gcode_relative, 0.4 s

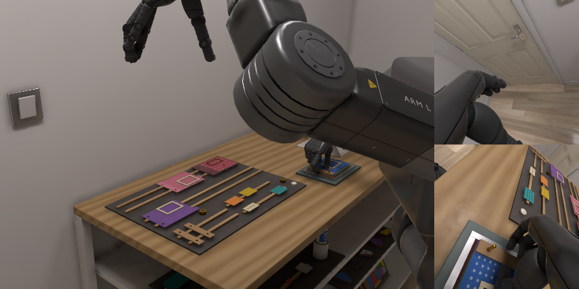R 107 -656 21, -2 2 -100, 65 76 0, 13, tips 16 26 107, 18 64 108, 6 44 65, -10 42 58, -22 41 53. L 466 82 531, 0 0 -100, -100 0 0, 96, tips 15 12 123, 21 -106 124, 4 -106 125, -13 -107 122, -28 -104 102. Base. Camera 331 787 646, 8 -93 -35, -100 -9 0

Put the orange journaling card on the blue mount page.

T1 G91 G1 X-0.3 Y0.4 Z7.6 A0.0 B0.0 C0.0 S15.0
T1 M100 (thumb) 1.2 2.9 -0.7
T1 M100 (middle) 0.0 0.0 6.1
T1 M100 (ring) 0.1 -1.0 3.5
T1 M100 (little) 1.0 -2.6 2.7
